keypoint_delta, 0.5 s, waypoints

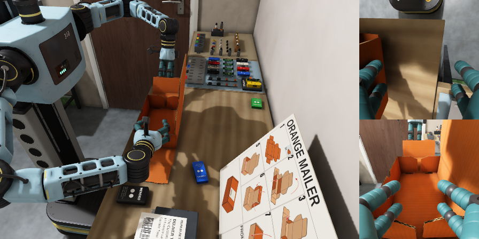R -86 543 583, 12 26 96, 99 0 -12, 49, tips 18 -33 131, 19 33 131, -19 35 131, -19 -33 131. L -61 566 945, -7 96 -26, 10 27 96, 96, tips 19 55 131, 19 -57 132, -19 -55 131, -19 56 132. Base. Camera 634, 0 66 75, 100 0 0

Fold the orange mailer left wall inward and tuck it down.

R500503500496499500505500499t500500500i500500500m500502500r500501500 L496510469494498441500470480t500492500i500506500m500507500r500495500 B500500500
